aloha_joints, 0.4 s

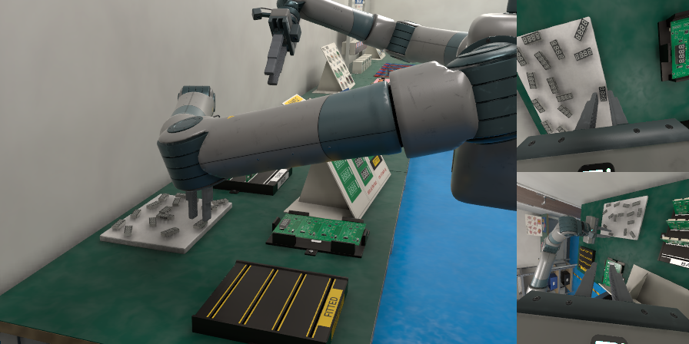R joints 90 52 -70 84 -51 89 29, 622 -244 338, -11 70 -71, 11 -70 -71, 30. L joints 73 13 -77 78 -108 95 156, 669 24 49, 0 0 -100, -100 -8 0, 24. Torso joints 669. Base. Camera 27 980 516, 44 -85 -30, -89 -46 1
[1.281, 0.233, -1.344, 1.360, -1.885, 1.659, 2.727, 0.19, 1.566, 0.914, -1.230, 1.465, -0.896, 1.551, 0.501, 0.23, 0.669, 0.000, 0.000, 0.000]

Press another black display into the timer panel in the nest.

[1.263, 0.232, -1.354, 1.352, -1.900, 1.638, 2.722, 0.19, 1.566, 0.913, -1.230, 1.465, -0.896, 1.551, 0.501, 0.23, 0.669, 0.000, 0.000, 0.000]
